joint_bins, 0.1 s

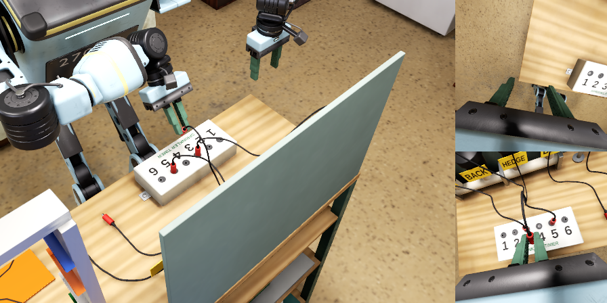R joints 125 8 -92 117 -116 95 -74, 441 42 132, 53 4 -85, 5 -100 -2, 12. L joints 133 69 -92 122 100 -96 58, 420 323 157, 0 -1 -100, 8 -100 1, 66. Torso joints 380. Camera 1106 -398 981, -48 43 -76, 63 78 4

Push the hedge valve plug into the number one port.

129 116 120 124 113 131 136 0 128 128 128 128 128 128 128 153 128
